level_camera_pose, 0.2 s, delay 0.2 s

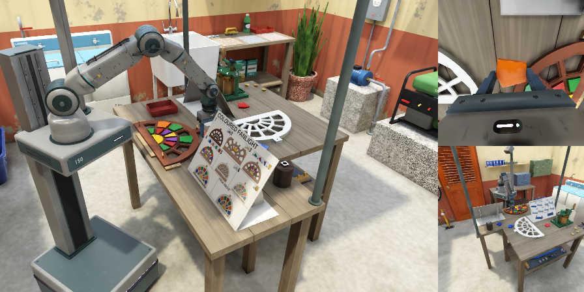R -26 781 1373, 1 100 0, -84 1 -55, 66. Base. Camera 870, 1 53 85, 100 -3 0
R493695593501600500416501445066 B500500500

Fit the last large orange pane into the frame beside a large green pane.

R478695590500600500400500494055
